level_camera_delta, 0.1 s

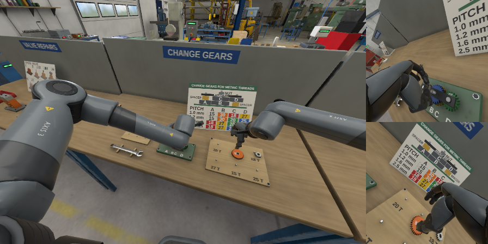R 259 463 384, 0 100 1, 12 -1 99, 60, tips 17 8 124, 27 85 124, 6 84 125, -13 40 66. L -38 513 436, 0 100 2, 57 2 -82, 4, tips 17 -32 107, 25 -59 109, 6 -45 64, -14 -43 56. Base. Head 7 42. Camera 602, 0 67 74, 100 0 0

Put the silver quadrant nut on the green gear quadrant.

R500500500500500500501t500500500i500500500m500500500r500500500 L501503499500500500496t503482491i499518488m500500500r500500500 B500500500 E501500
